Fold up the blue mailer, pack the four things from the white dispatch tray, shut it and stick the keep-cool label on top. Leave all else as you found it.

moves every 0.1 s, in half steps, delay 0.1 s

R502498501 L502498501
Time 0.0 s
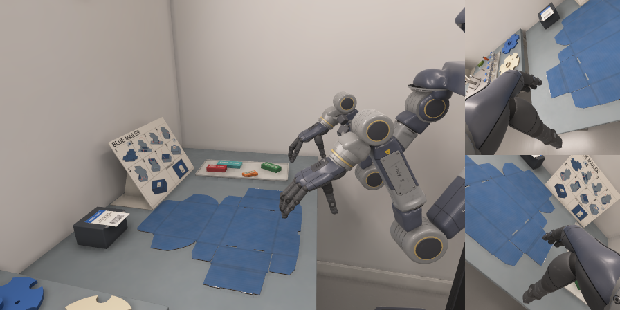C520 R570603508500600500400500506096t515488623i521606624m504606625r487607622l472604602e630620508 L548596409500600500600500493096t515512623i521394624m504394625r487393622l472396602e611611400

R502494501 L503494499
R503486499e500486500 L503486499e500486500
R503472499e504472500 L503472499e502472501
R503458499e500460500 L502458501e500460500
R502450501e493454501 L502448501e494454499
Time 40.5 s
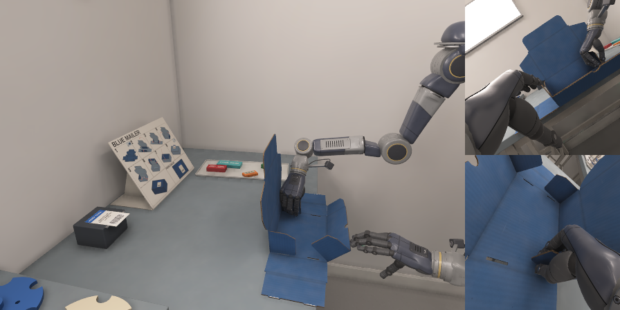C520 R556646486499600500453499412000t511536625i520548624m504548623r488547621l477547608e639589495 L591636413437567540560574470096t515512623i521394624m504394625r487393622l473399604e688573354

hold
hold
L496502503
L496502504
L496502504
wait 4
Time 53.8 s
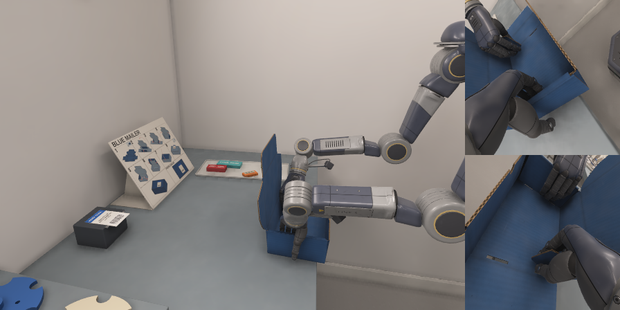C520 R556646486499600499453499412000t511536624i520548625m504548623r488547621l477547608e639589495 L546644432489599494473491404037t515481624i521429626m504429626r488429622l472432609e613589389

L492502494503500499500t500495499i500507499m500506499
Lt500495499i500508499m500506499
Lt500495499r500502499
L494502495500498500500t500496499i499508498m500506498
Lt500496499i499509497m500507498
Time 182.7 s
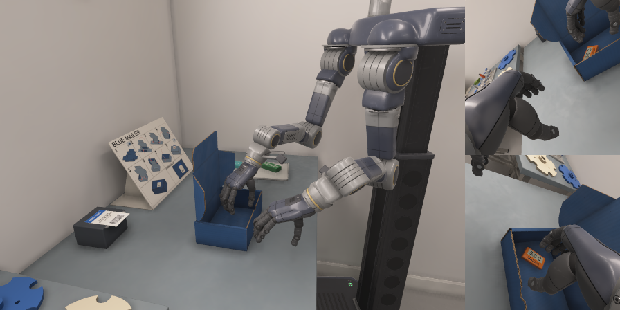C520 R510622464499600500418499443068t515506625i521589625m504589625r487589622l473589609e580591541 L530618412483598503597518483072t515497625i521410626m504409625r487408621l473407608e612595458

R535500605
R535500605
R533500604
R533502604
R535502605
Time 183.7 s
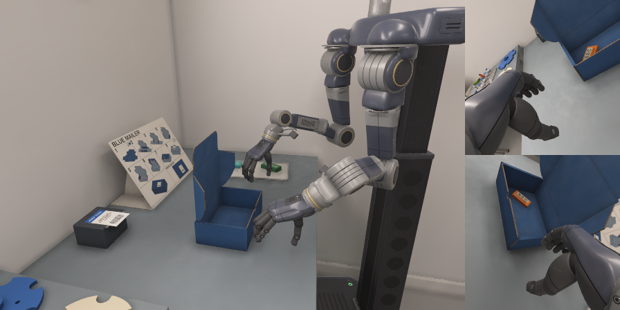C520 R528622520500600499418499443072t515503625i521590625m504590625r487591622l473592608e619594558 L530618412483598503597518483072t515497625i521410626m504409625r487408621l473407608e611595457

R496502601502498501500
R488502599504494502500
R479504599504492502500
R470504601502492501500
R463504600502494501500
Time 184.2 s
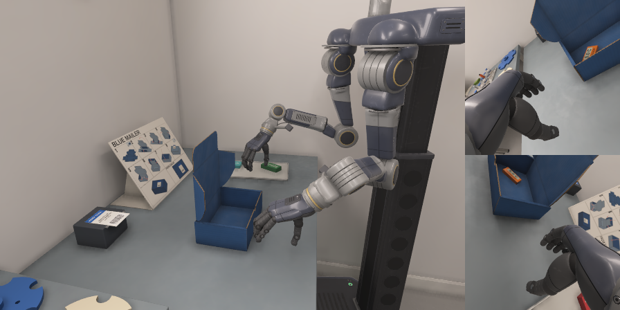C520 R525623548498600501421499439072t515503625i521590625m504590625r487591622l473592608e614595553 L530618412483598503597518483072t515497625i521410626m504409625r487408621l473407608e611595457

R461506597503494504500
R462508597503490504500
R462508597504484504500
R462510597507470508500
R464514598510458512500
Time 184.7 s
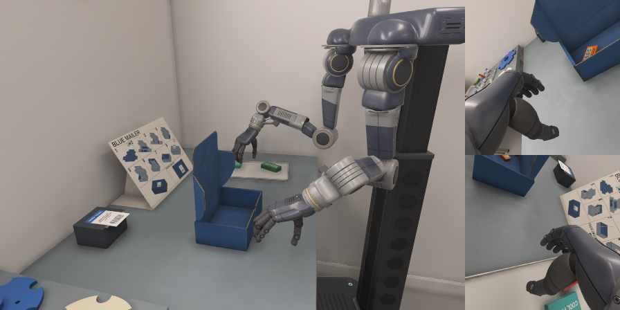C520 R514625575495600502429498430072t515503625i521590625m504590625r487591622l473592608e591595556 L530618412483598503597518483072t515497625i521410626m504409625r487408621l473407608e611595457

R464518598511452514500e407472543
R463520596513450515500
R464520594513450515500
R469518589511454514500
R483510556506472510500
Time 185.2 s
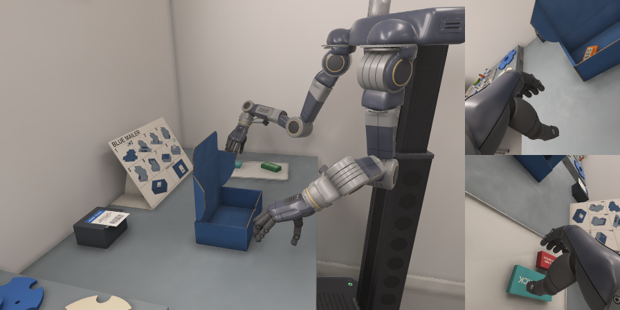C520 R503630602479598506467499405072t515503625i521590625m504590625r487591622l473592608e568584574 L530618412483598503597518483072t515497625i521410626m504409625r487408621l473407608e612595458

hold
hold
hold
hold
hold
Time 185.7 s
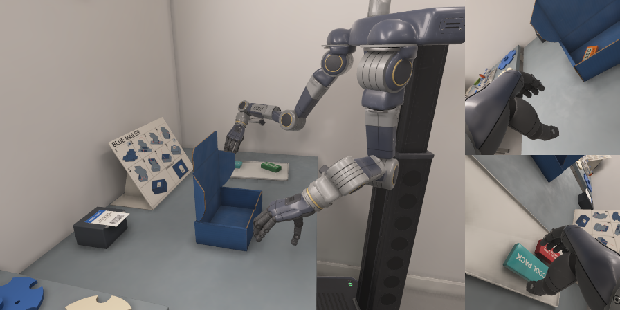C520 R501631607476597506475500403072t515503625i521590625m504590625r487591622l473592608e567583576 L530618412483598503597518483072t515497625i521410626m504409625r487408621l473407608e612595458

hold
R501498498
R502498496
hold
hold
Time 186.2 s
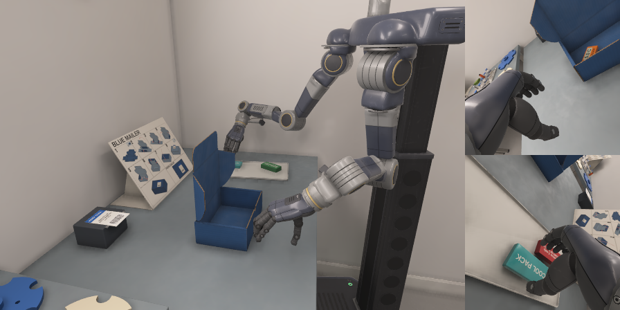C520 R501631607476597506475500403072t515503625i521590625m504590625r487591622l473592608e567583576 L530618412483598503597518483072t515497625i521410626m504409625r487408621l473407608e612595458

hold
R505526498499498493500
R509552496498498486500
R510560494496500485500
R509556496496500487500t500504500i500496500m500496500r500496500l500496501
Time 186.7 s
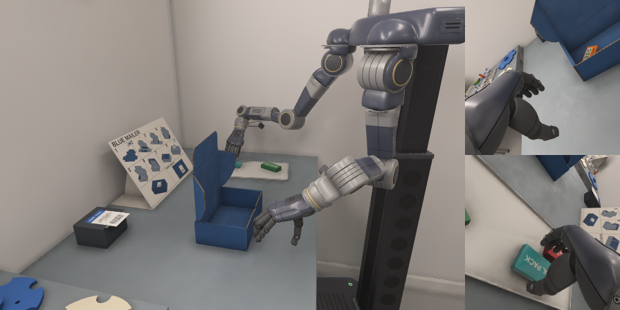C520 R503641606484599504476500403072t515503625i521590625m504590625r487591622l473592608e566581578 L530618412483598503597518483072t515497625i521410626m504409625r487408621l473407608e612595458

R506534496497500492500i500495500m500495500l500495501
Rt500504500i500495500m500495500r500495500l500494501
R504498497t500504500i500495500m500495500r500495500l500495500
Rt500504500i500495500m500495500r500495500l500496500
Rt500504500i500495500m500495500r500495500l500496500
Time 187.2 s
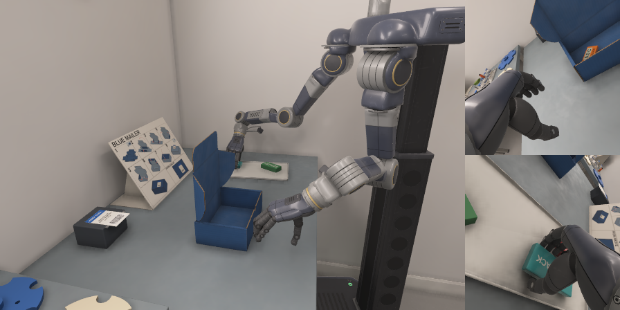C520 R504645605488599503476500403059t515509625i521583625m504583625r487583622l473583609e565580579 L530618412483598503597518483072t515497625i521410626m504409625r487408621l473407608e612595458

Rt500504500i500495500m500495500r500495500l500496500
Rt500504500i500495500m500495500r500495500l500496500
Rt500499500i500495500m500499500r500495500l500496500
Rt500501500i500499500r500495500l499496500
Rt500512499i500496499m500498499r500499500
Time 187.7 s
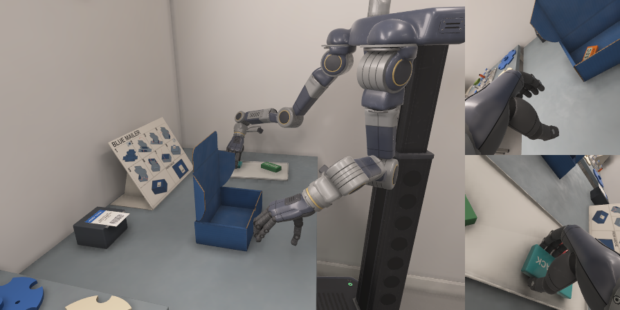C520 R504645605488599503476500403055t515509625i521578625m504579626r487577622l473578609e565580579 L530618412483598503597518483072t515497625i521410626m504409625r487408621l473407608e612595458

Rt501523497i500492499m500495499r501498499
R503494499t501528495i500487498m500493498r501495499
R504464497r501495499
R505434489500502500500t501526495i499484497m500490498l500498500
R513432462500518500500t500526495r500495499
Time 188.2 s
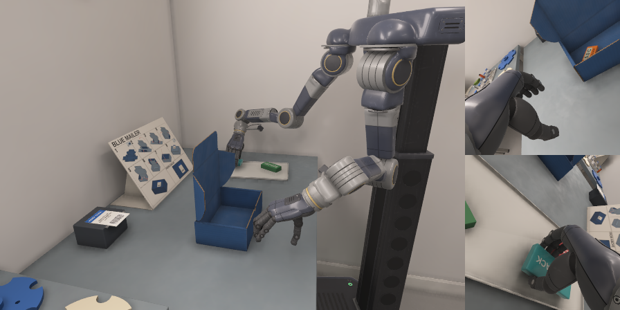C520 R504638605488599503475500403051t516513624i521579625m504579625r488578622l472576609e566582577 L530618413483598503597518483072t515497625i521410626m504409625r487408621l473407608e612595458

R526450430500536500500
R536466411500546500500
R539472403500550500500
R540476402500550500500
R539478401499548502500
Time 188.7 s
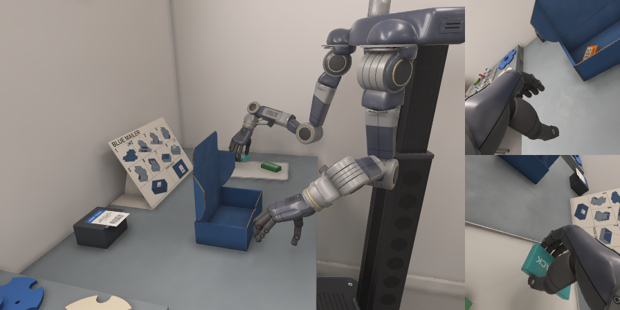C520 R513628581491599509438501422050t516513624i520578625m503578625r487577622l472574609e590594556 L530618412483598503597518483072t515497625i521410626m504409625r487408621l473407608e612595458

R539480401499538502500
R540482402497524501500
R540484402497514501500
R539488401500510500500
R537490400500508500500
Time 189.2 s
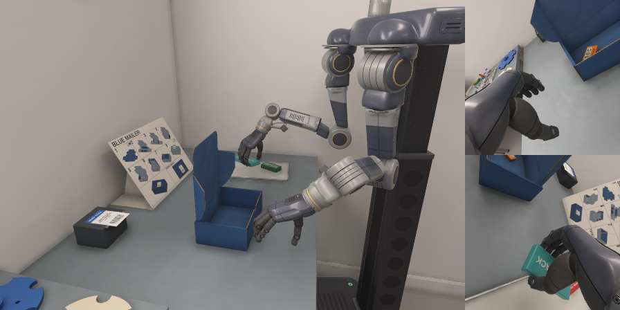C520 R522624557492599510422500437050t516513624i520578625m503578625r487577622l472574609e613595553 L530618412483598503597518483072t515497625i521410626m504409625r487408621l473407608e611595457

R535492399497508501500t499527495i500485498
R526492399497506501500
R516492401500506500500
R504494399500504500500
R493496398
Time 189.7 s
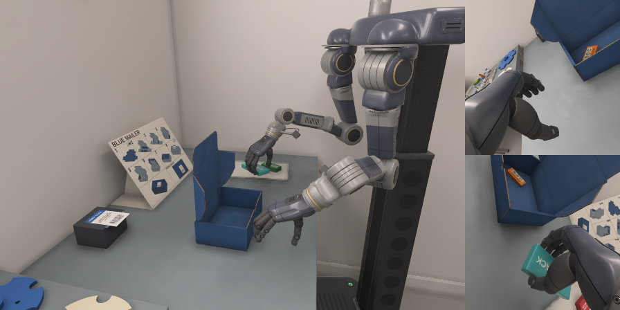C520 R528622526493599510418500443050t516513624i521578625m503578625r487577622l472574609e622594559 L530618412483598503597518483072t515497625i521410626m504409625r487408621l473407608e611595457

R483498400
R476498401
R472498399
R468498399
R468498399
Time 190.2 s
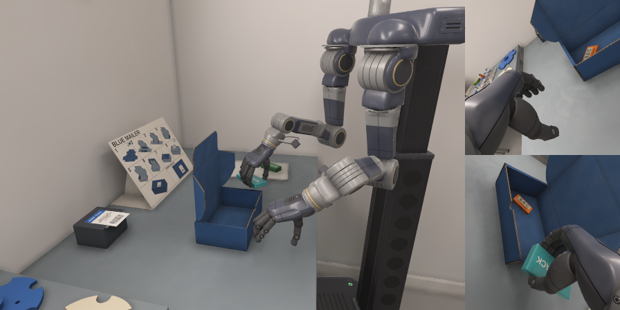C520 R521622500493599511418501443050t516513624i521578625m503578625r487577622l472574609e606596557 L530618412483598503597518483072t515497625i521410626m504409625r487408621l473407608e611595457

R470498400
R470496400t498527495
R471496407
R483498445
R496498485
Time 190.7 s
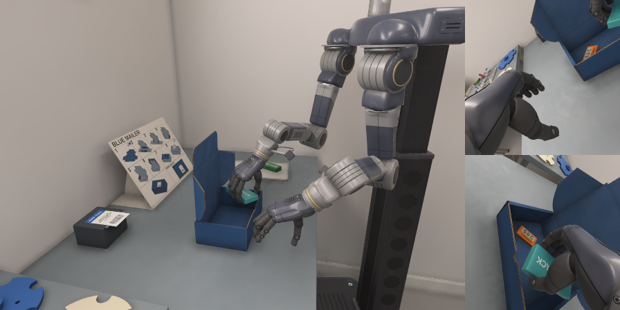C520 R512622473493599511418501443050t515512624i521578625m503578625r487578622l472574609e582592544 L530618412483598503597518483072t515497625i521410626m504409625r487408621l473407608e612595458

hold
hold
R501498503
hold
R489514504
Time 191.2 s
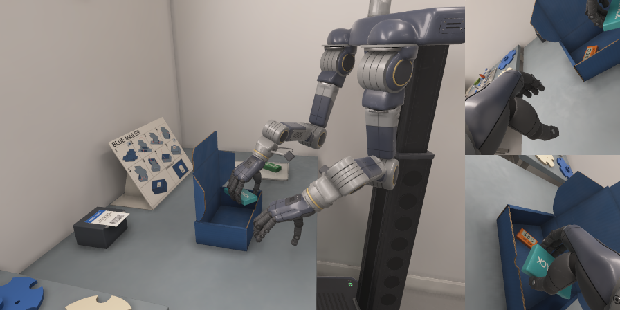C520 R512622473493599510418500443050t515512624i521578625m503578625r487578622l472574609e582592544 L530618412483598503597518483072t515497625i521410626m504409625r487408621l473407608e612595458

R469540509
R465562512
R480578508
R496578504
R501564503
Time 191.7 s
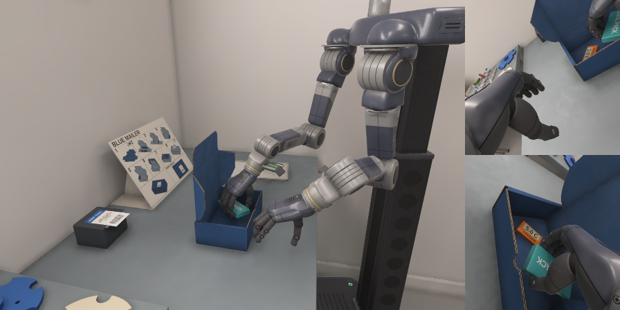C520 R506639475493599510418501443050t514512624i521578625m503578625r487578622l472574609e581591544 L529618412483598503597518483072t515497625i521410626m504409625r487408621l473407608e612595457

R504540502t500514498i500493499m501496499r500498500
R504516502t500501500i500499500m500499500r500499500
Rt500499500i500502500m500502500r500502500l500502500
Rt500498500i500503500m500503500r500503500l500503500
Rt500497500i500504500m500504500r500505500l500505500
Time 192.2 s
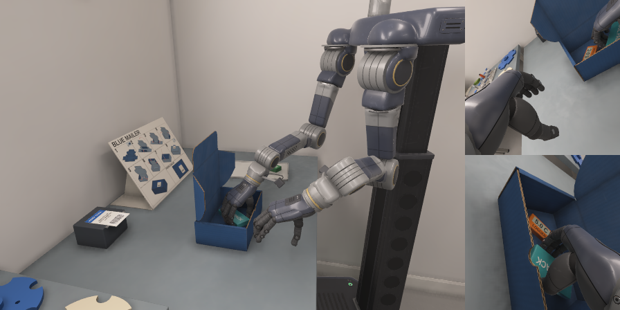C520 R506645475493599510418500443055t515510624i521580625m504580625r487579622l472576609e582592544 L530618412483598503597518483072t515497625i521410626m504409625r487408621l473407608e612595458

Rt500493500i500508500m500508500r500509500l500511500
Rt500495500l501511500
Rt500498500
hold
Rl500502500
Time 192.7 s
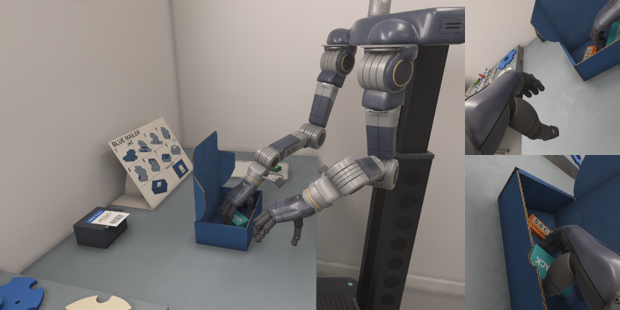C520 R506645475493599510418500443068t515505624i521587625m504587625r487588622l473588609e582592544 L530618412483598503597518483072t515497625i521410626m504409625r487408621l473407608e612595458

R504478500
R510442498
R520416501
R532410503
R538426519t501502500i500498500m500499500r500497500l499499500
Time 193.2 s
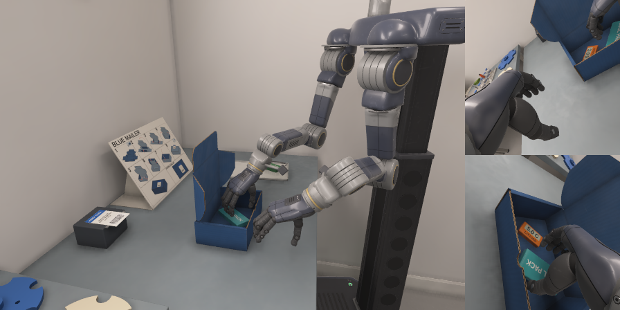C520 R510629474493599510418500443067t514505624i521588625m504588625r487588622l473588609e583592545 L530618412483598503597518483072t515497625i521410626m504409625r487408621l473407608e612595457

R538452546t501510500i500494500m501497500
R537474574t500502500i500498500m500499500
R537490592t500512500i500493500m500496500
R535498600t500497500i500501500m500499500l499504499
R536500603
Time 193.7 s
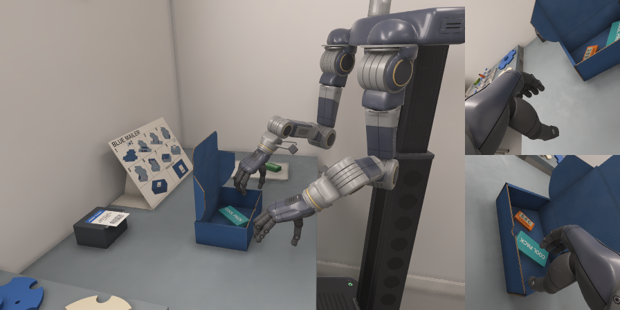C520 R519622494493599510418499443054t515514625i521581625m504584625r487586622l473584611e599596554 L530618412483598503597518483072t515497625i521410626m504409625r487408621l473407608e611595458

R536500603t500494500
R534500602l500503499
R534500602l500502499
R534502602
R532502601l499501499
